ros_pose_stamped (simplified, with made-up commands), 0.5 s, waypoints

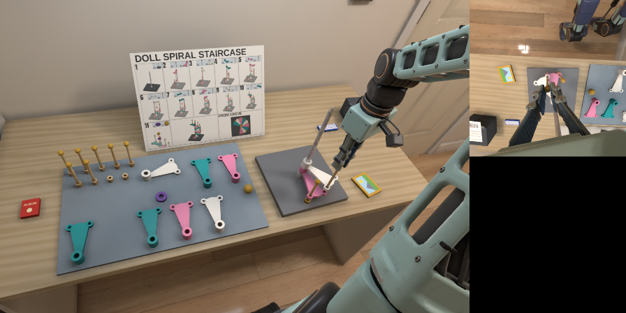R 327 -372 193, 0 1 -100, -11 99 0, 12. Base. Camera 62 152 770, 52 -37 -77, -47 -88 10
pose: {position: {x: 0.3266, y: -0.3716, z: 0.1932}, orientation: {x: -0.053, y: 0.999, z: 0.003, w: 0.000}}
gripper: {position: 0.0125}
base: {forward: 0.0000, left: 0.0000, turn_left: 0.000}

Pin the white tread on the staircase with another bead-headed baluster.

pose: {position: {x: 0.3265, y: -0.3717, z: 0.1676}, orientation: {x: -0.052, y: 0.999, z: 0.002, w: 0.001}}
gripper: {position: 0.0088}
base: {forward: -0.0001, left: 0.0000, turn_left: 0.000}
